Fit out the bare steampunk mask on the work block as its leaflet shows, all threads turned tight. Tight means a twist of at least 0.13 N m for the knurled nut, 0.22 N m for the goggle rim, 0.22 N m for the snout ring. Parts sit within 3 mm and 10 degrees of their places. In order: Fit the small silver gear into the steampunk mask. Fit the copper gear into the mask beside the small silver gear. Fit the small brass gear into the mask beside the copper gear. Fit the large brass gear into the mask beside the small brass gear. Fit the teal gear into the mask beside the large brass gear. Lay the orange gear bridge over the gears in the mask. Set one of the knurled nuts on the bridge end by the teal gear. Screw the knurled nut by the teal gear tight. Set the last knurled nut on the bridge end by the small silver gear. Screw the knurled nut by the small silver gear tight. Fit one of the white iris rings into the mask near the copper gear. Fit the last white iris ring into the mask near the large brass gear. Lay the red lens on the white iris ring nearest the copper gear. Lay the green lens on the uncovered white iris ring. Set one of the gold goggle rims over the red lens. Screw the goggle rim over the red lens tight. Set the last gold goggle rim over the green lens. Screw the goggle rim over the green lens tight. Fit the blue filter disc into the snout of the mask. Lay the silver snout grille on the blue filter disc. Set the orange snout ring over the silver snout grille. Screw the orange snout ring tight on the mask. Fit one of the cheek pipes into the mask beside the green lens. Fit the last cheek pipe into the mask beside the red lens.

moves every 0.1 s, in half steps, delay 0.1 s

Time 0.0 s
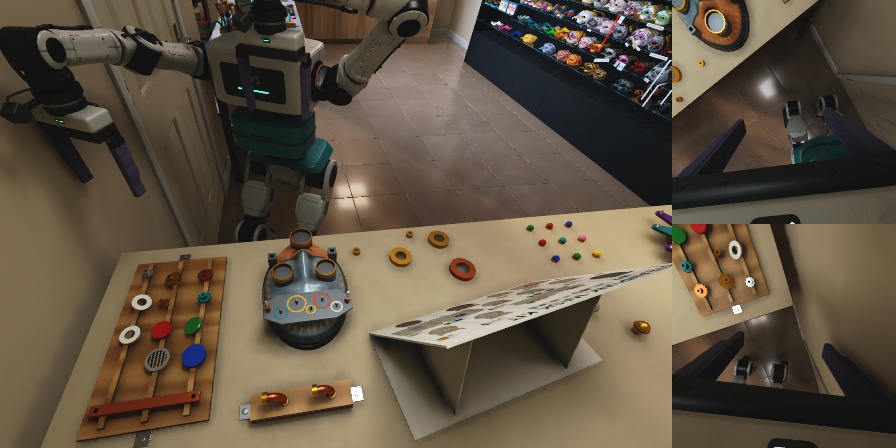C545 R385610386500600500405500530128e385564458 L470587431500600500405500530128e541536451

hold
R500496500e500496500 L500496500
R500484500e500484500 L500484500e500484500
R500468500e500468500 L500468500e500468500
R500456500e508464497 L500456500e500458500
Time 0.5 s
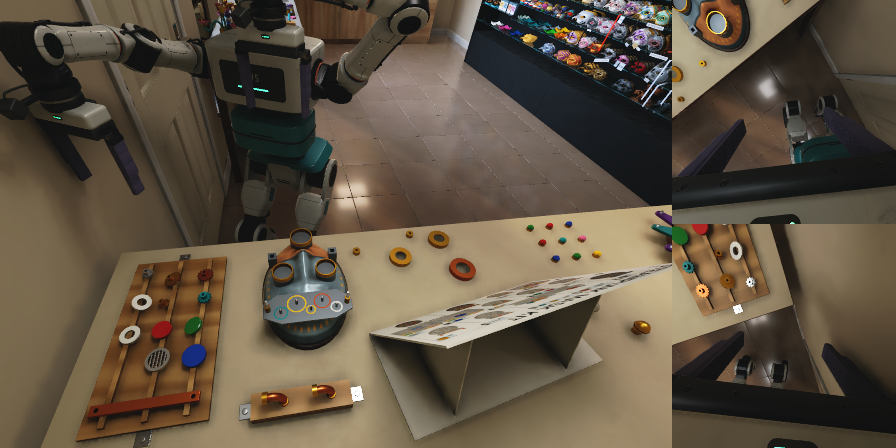C545 R385606386500600500405500530128e385560458 L470583431500600500405500530128e541532451

R500448500e520468494 L500448500e498456500
R502452500e516466497 L500452500e498456500
R500456500e504460500 L500456500e500458500
R500458500e500458500 L500458500e500458500
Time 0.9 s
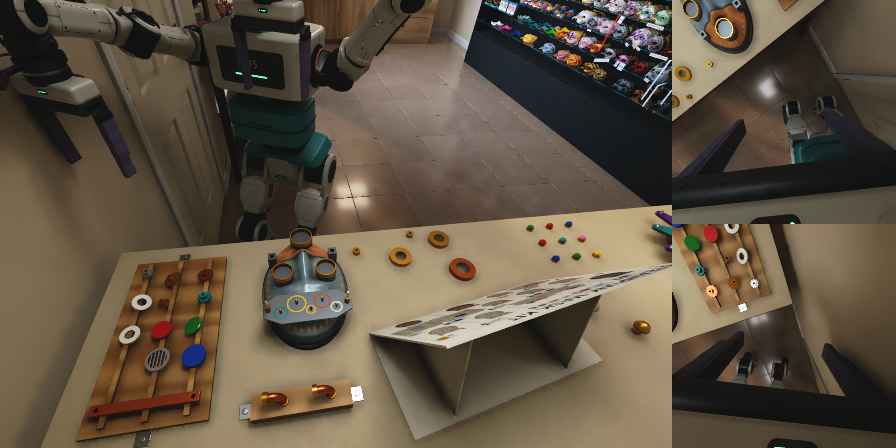C545 R385595386500600500405500530128e387552457 L470572431500600500405500530128e540522451

R500460498e498458500 L500460500e500458500
R500458498e498456500 L500458500e500458500
R500458500e496456500 L500458500e500458500
R500466500e484450505 L500468500e502460500
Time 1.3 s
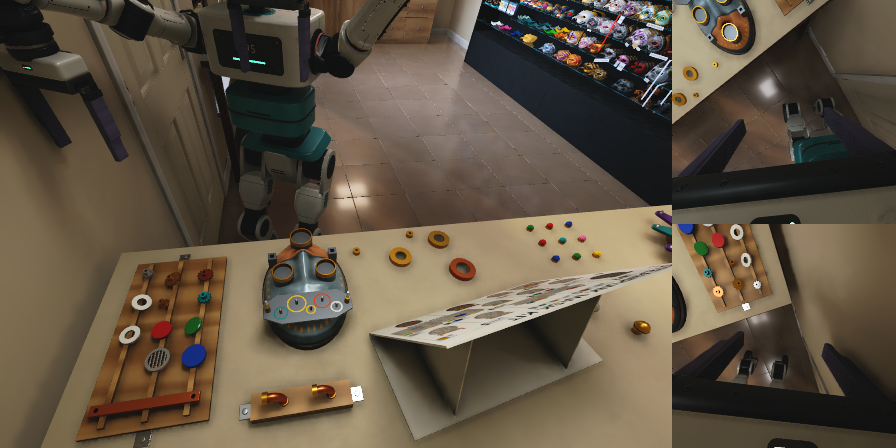C545 R385585386500600500405500530128e387542457 L470562431500600500405500530128e540512451

R500482500e482460506 L500482500e502472500
R498494500
hold
hold
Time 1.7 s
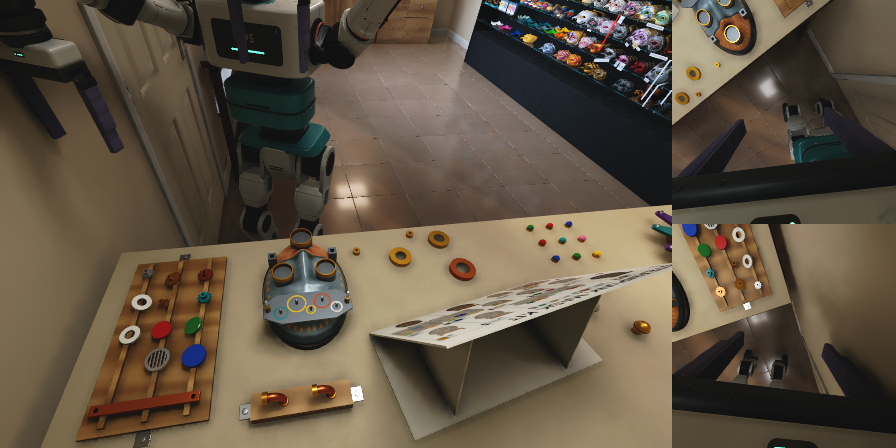C545 R385583386500600500405500530128e385537458 L470560431500600500405500530128e541509451

hold
hold
B500500501
B500500505
B500500512
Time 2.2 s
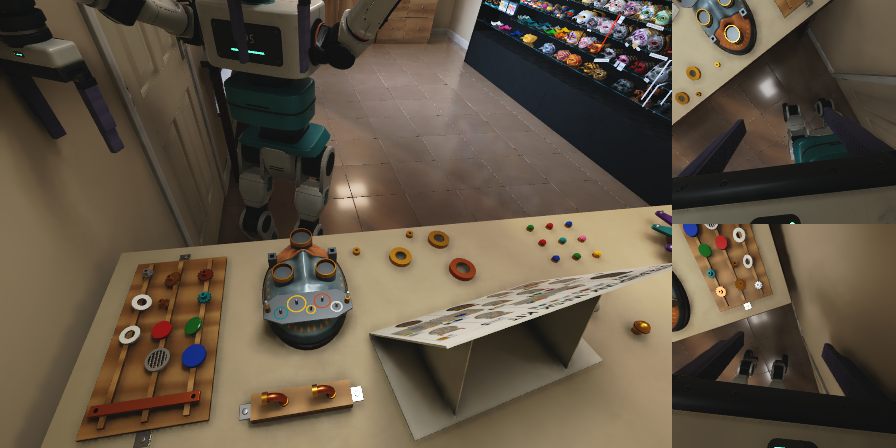C545 R386583385500600500404500530128e385537457 L470560431500600500405500530128e541509451

B500500519
B499500526
R502500500 L502500500 B499500532
B499500537
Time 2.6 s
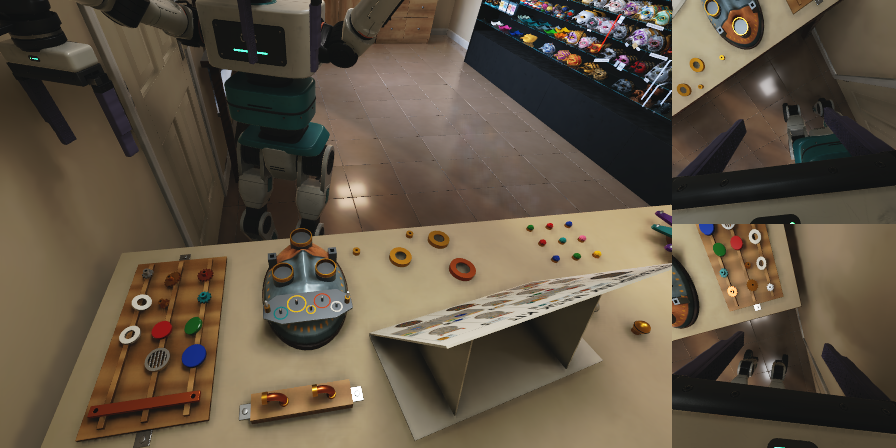C545 R397583381500600500402500522128e391537452 L478560433500600500403500522128e546509459

B499500543
R502500498 B499500549
B499500554
B499500559
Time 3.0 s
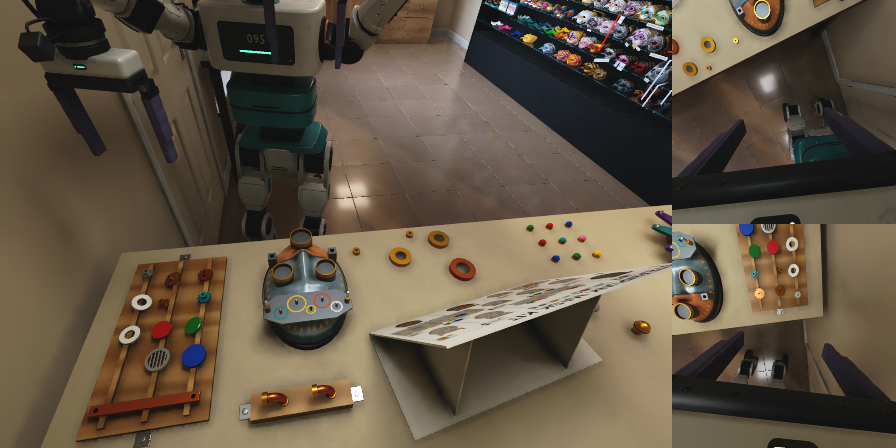C545 R419583374500600500400500507128e403538444 L491560438500600500400500507128e555509473

B499500563
R500500500 L500500502 B499500567
B498500571
B498500574
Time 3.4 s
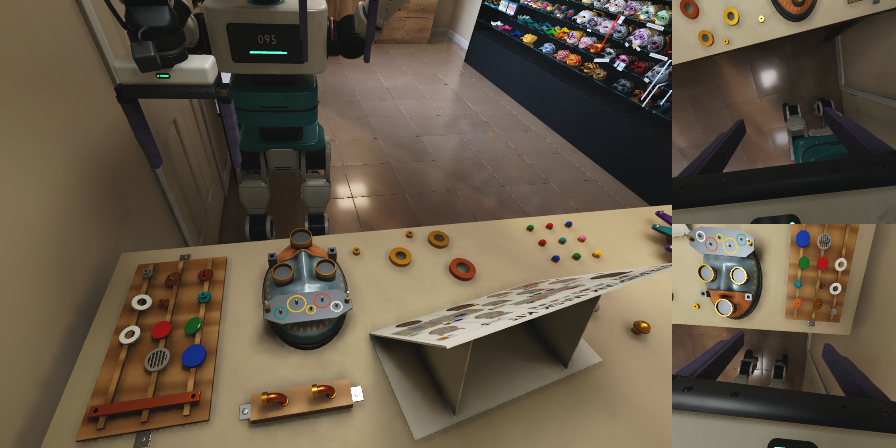C545 R451583371500600500401500487128e421538436 L508560448500600500401500487128e564509496

B498500577
B499500579
B499499581
B498499582
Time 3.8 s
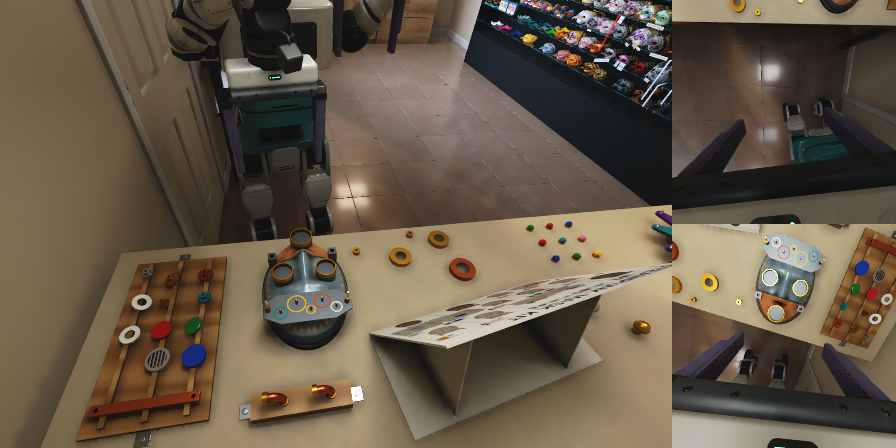C545 R488583375500600500407500463128e444538431 L525560464500600500407500463128e567509524

B498500582
R502498500 L500498502 B498500582
B499500581
B499500580
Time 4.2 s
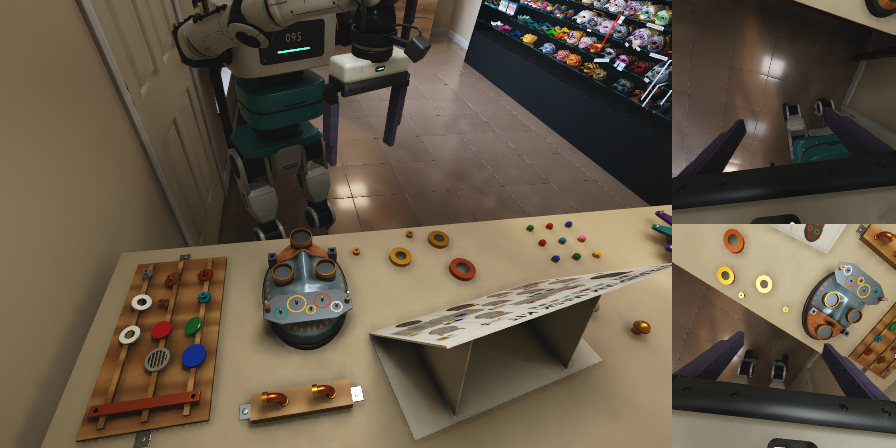C545 R525583389500600500420500440128e468539432 L538560485500600500420500440128e563509554

B498500579
B498500577
B499500574
B499500571
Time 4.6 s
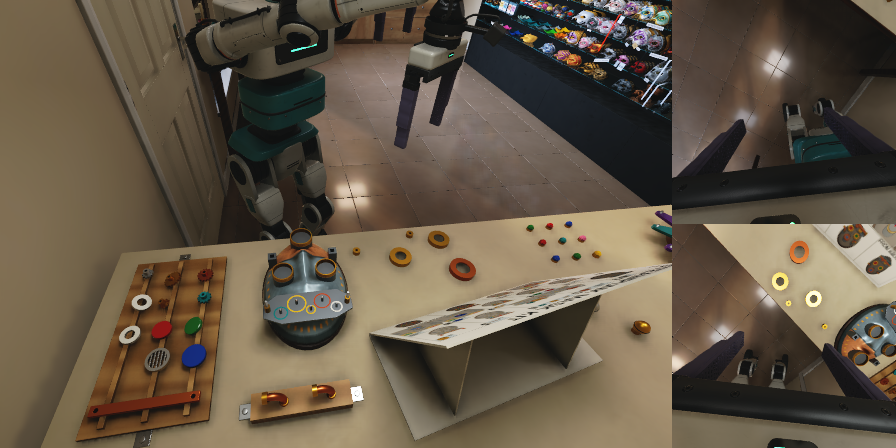C545 R555583411500600500436500423128e490539439 L545560507500600500436500423128e553509579

R500500498 B498500567
B498500563
B499500559
B499500554
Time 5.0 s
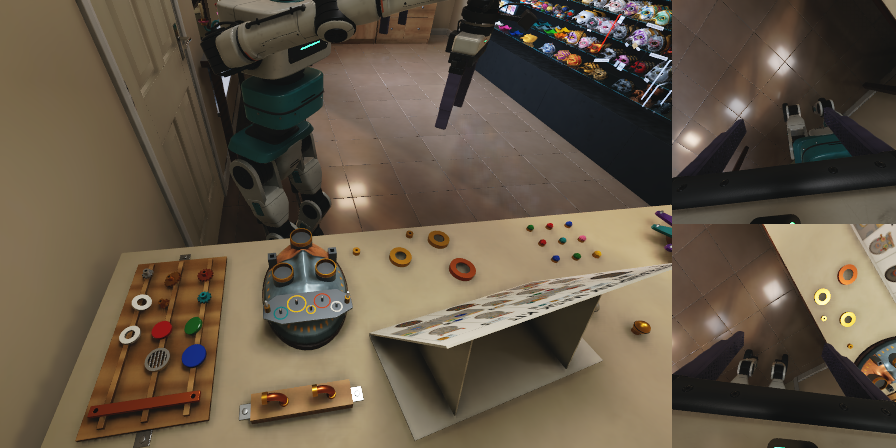C545 R575583434500600500453500412128e506538448 L546560525500600500453500412128e540509599

B499500549
R500500498 L500500498 B499500544
B499500538
B500500531
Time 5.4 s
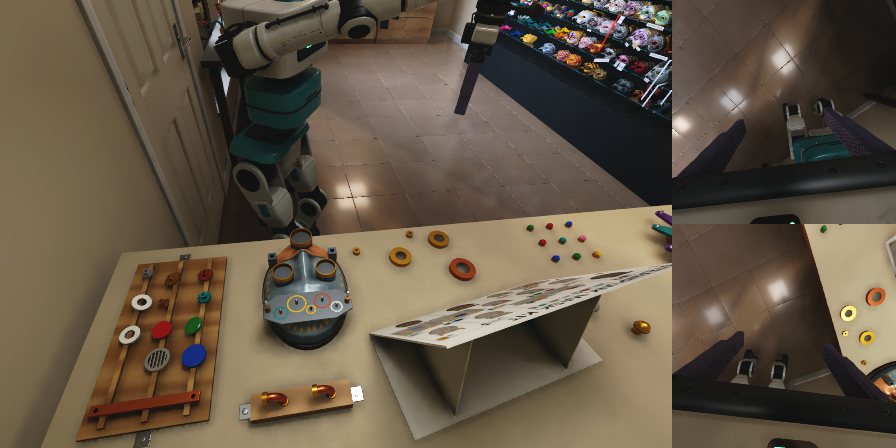C545 R587583452500600500466500406128e516538456 L545560538500600500466500406128e528509610

B500500525
R500500498 B500500519
B499500513
R500500498 L500500498
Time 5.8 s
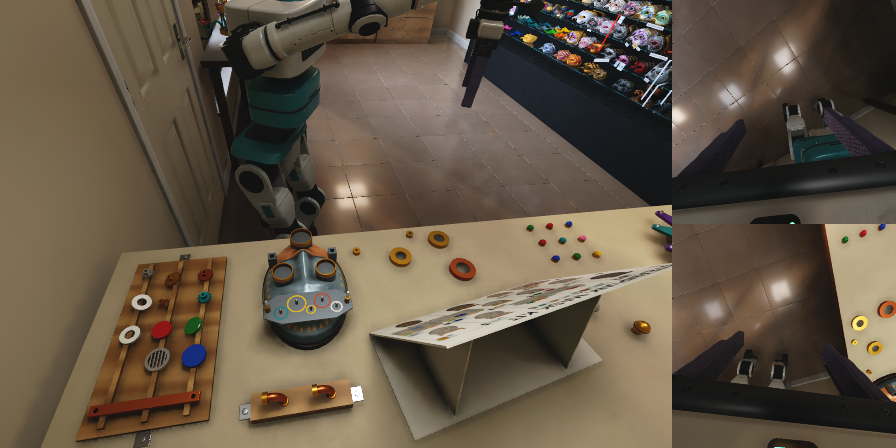C545 R591583460500600500472500404128e519537459 L544560544500600500472500404128e523509614

B502500498
B508500488
B515499478
R502502496 B522499468
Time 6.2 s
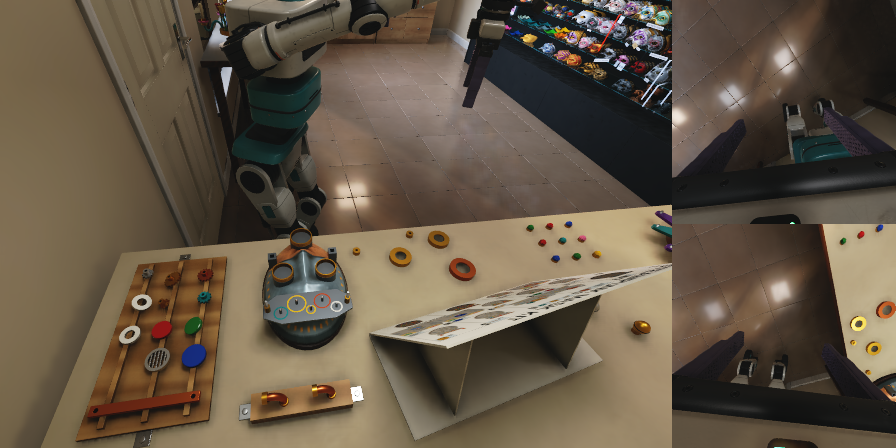C545 R592583455500600500468500405128e520537455 L548560540500600500468500405128e529509611

B529499459
B534499450
L502500498 B539498443
R498500498 B543497437
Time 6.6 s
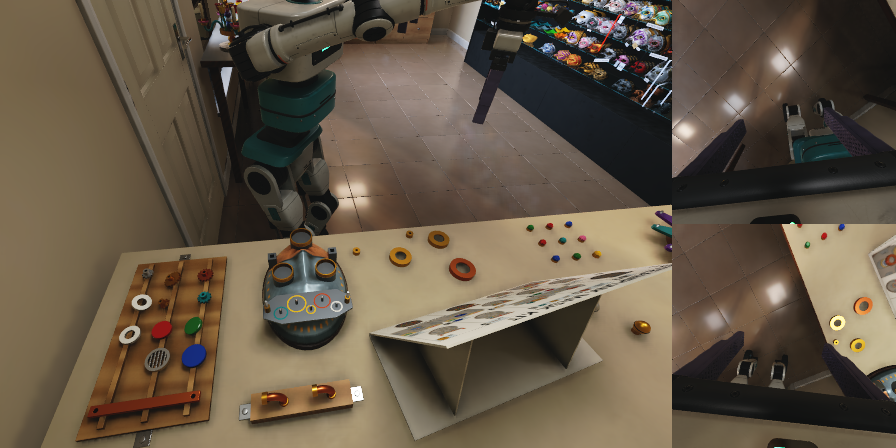C545 R593583429500600500455500411128e522537440 L563560520500600500455500411128e555509593

L500500496 B547497431
B550497427
R500502498 B552497424
B552496423
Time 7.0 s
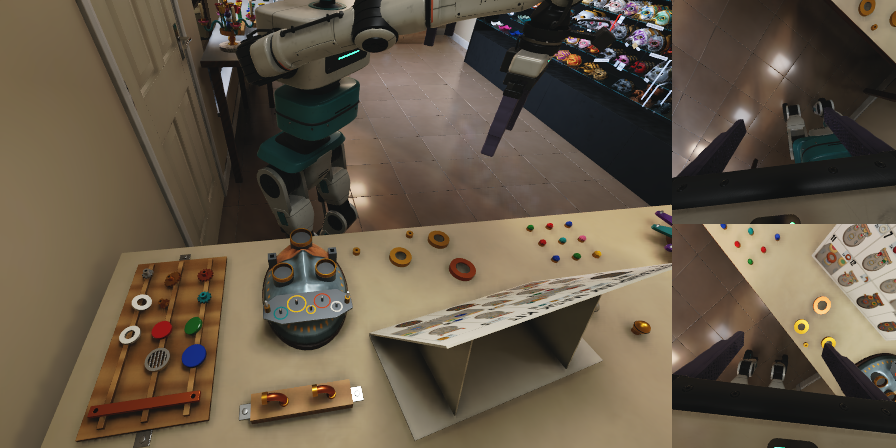C545 R588583391500600500436500423128e521536418 L579560487500600500436500423128e587509560

B552496423
B551496424
B549496427
B546497432
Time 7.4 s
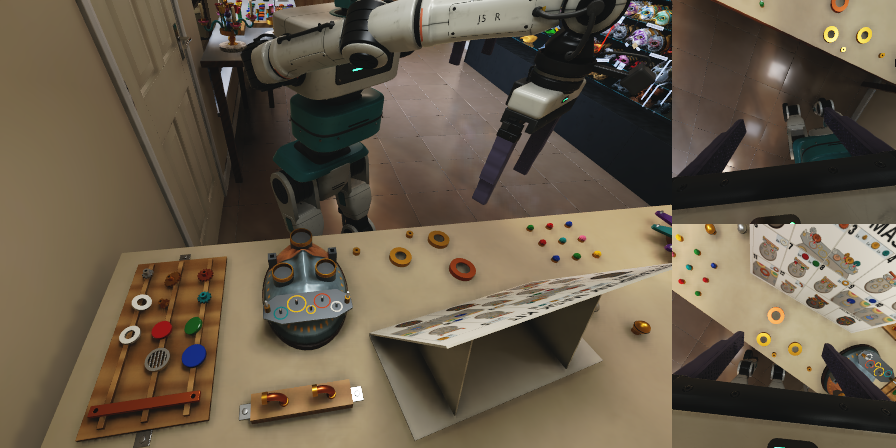C545 R573583354500600500420500441128e514536395 L587560449500600500420500441128e612509518

B543498437
B539498443
R500498502 B533498451
R500498502 B527499460
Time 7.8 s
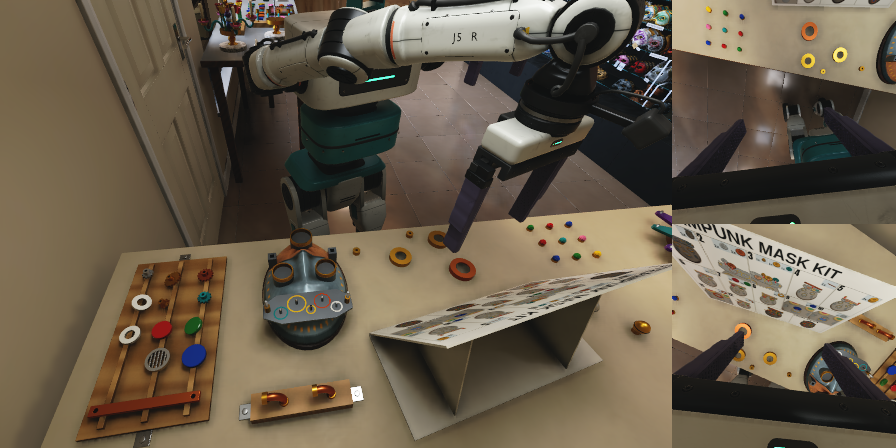C545 R557583328500600500410500456128e506536380 L587560420500600500410500456128e624509483

R500498504 B521500469
B514500479
L502500504 B507500489
R502498502
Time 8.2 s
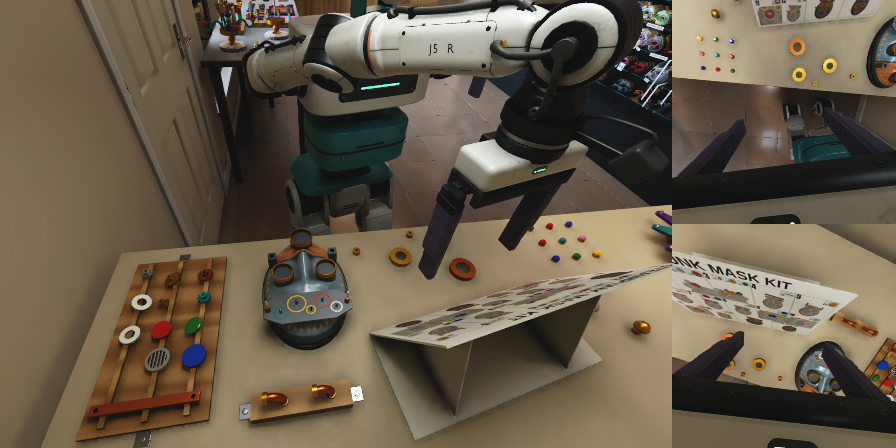C545 R549583319500600500407500462128e503536375 L586560408500600500407500462128e628509469

hold
R502500502
hold
hold
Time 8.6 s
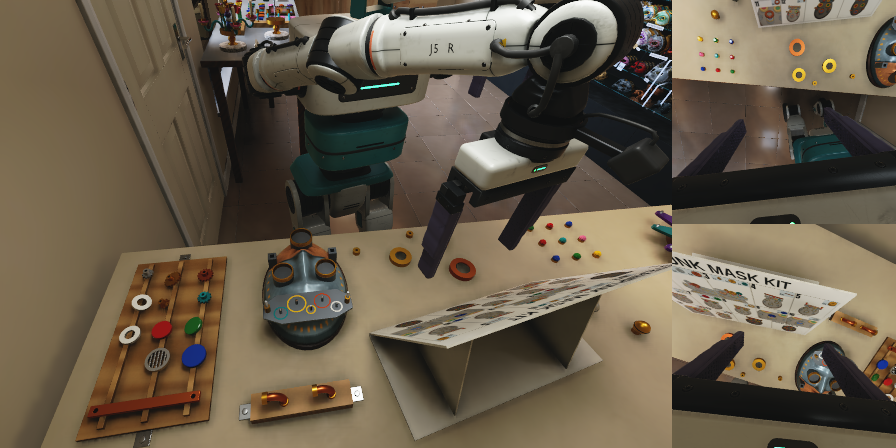C545 R550583320500600500407500462128e504537375 L586560409500600500407500462128e628509469

hold
hold
R486506501
R472512505
R457512510500504500460
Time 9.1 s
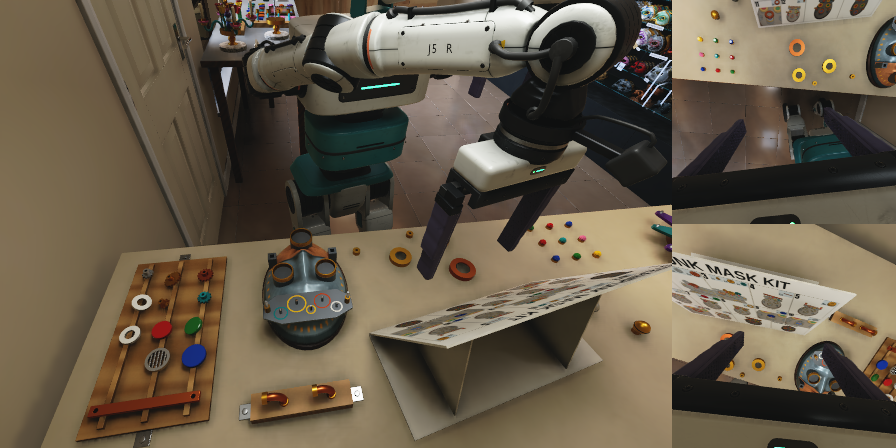C545 R548584320500600500407500462128e495533373 L586560409500600500407500462128e628509469

R441520515500508500460
R429528518500510500460
R416534522502518500500
R406536527502526500500
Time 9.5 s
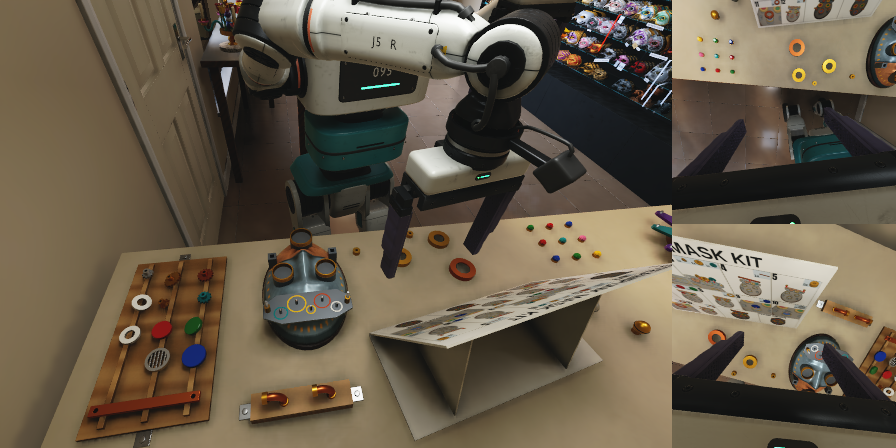C545 R534589323500600499405500469123e472525370 L586560409500600500407500462128e628509469

R402538527502534500460
R402538529502538500460e388516502
R400538527502542500460e392526504
R400540525502542502460e396534509
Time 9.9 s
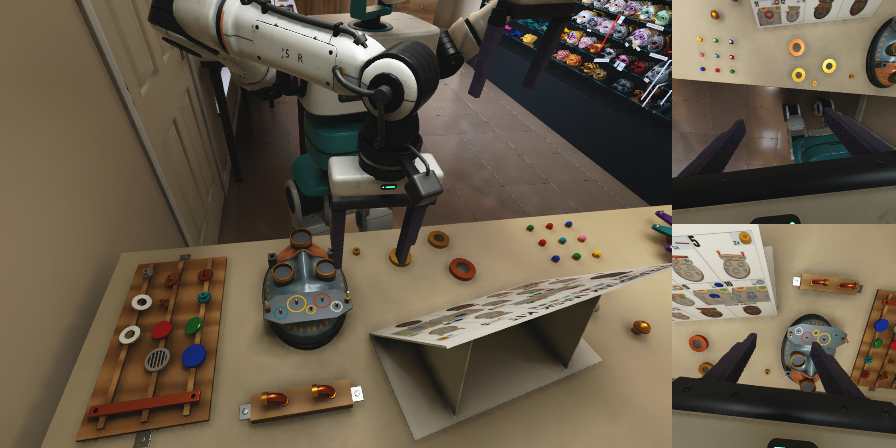C545 R512597329501600500400501496074e446527371 L586560409500600500407500462128e628509469

R402538525502542502460e403534517
R404538525502544502500e406544523
R402536525500544502500
R402538525500542500500e413550536
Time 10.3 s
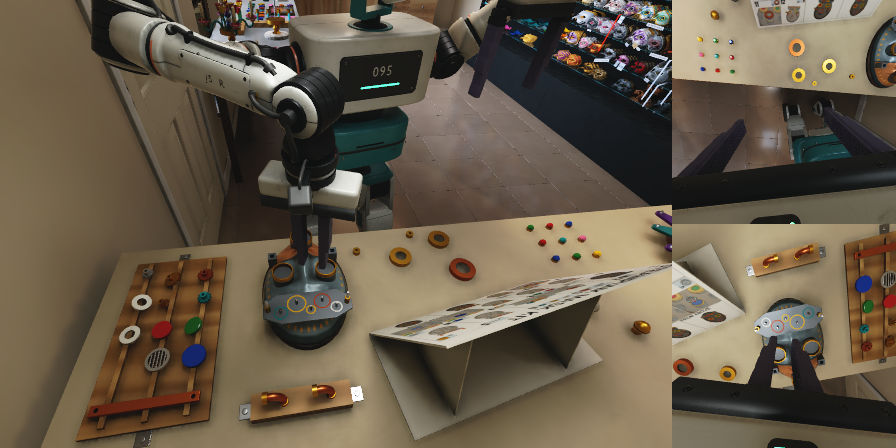C545 R490606334500600500404500529023e424537376 L586560409500600500407500462128e628509469

R402538525502542500500e413560542
R400538525502542502500
R402538525502542502500
R404538525500544502500
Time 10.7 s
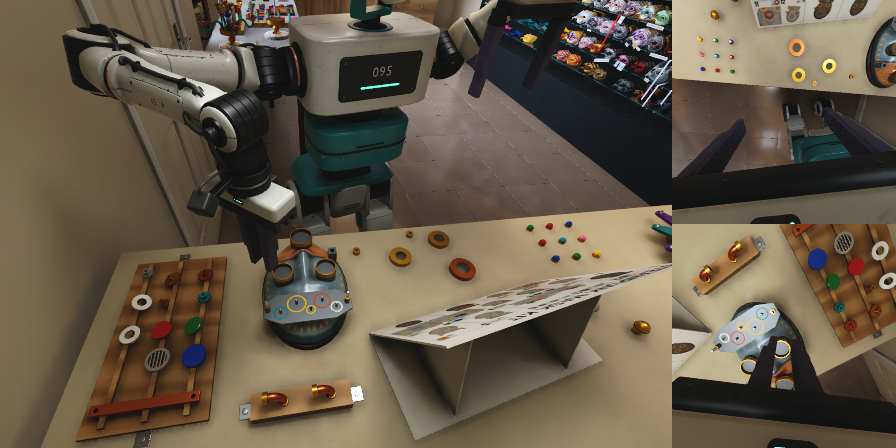C545 R468614340501600500419501559023e406550387 L586560409500600500407500462128e628509469

R402538525500544502500
R400536525500542502500
R400538523500542502500
R402538523502542500500
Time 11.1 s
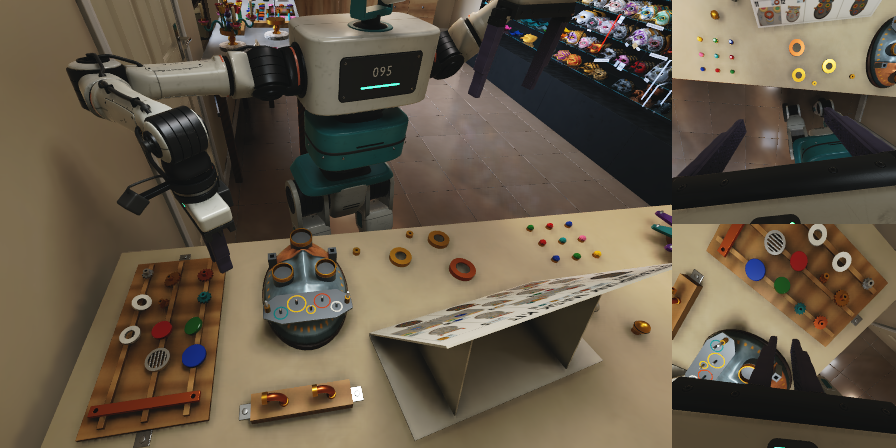C545 R446623346500600499443501582023e394566403 L586560409500600500407500462128e628509469

R402538525502542502500
R402538525500540502500e480546572
R402538523500534502500
R402536523500528502500
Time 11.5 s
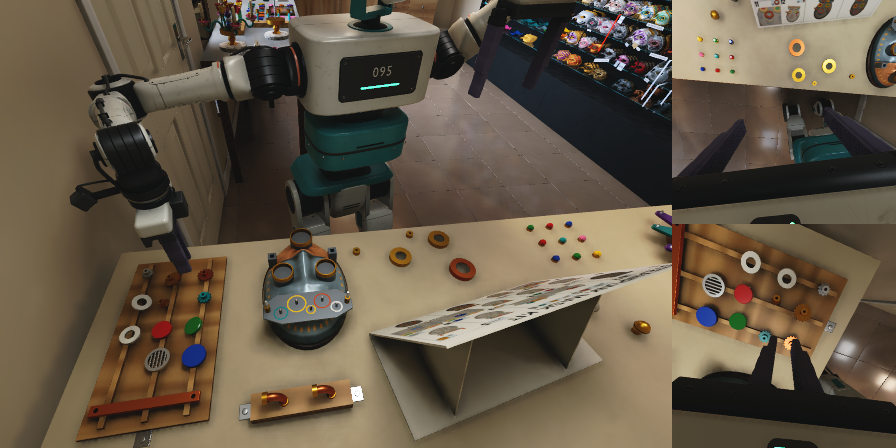C545 R424632351501600500472500596023e389577419 L586560409500600500407500462128e628509469

R410534522500520502500
R419532519500512502500
R441526513
R465518509
